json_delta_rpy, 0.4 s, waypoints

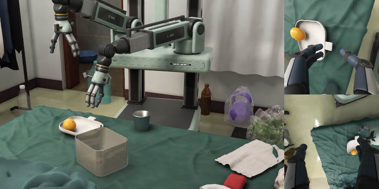R 454 -352 288, 0 0 -100, 26 97 0, 126, tips 0 -75 146, 12 74 147, -12 74 147. L 552 -175 81, 31 -17 -93, -94 7 -33, 44, tips 0 31 146, 12 -30 147, -12 -30 147. Camera 1955 406 647, -92 -23 -33, -25 97 0

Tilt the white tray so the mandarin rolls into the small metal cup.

{"right": {"position": {"x": 0.1, "y": 0.0, "z": -0.1}}, "left": {"position": {"x": -6.0, "y": -3.2, "z": -10.9}, "rotation": {"roll": 0.7, "pitch": 2.1, "yaw": -1.5}, "thumb": {"thumb_x": 0.0, "thumb_y": 0.9, "thumb_z": 0.1}, "index": {"index_x": 0.0, "index_y": -0.3, "index_z": 0.0}, "middle": {"middle_x": 0.0, "middle_y": -0.4, "middle_z": -0.2}}}
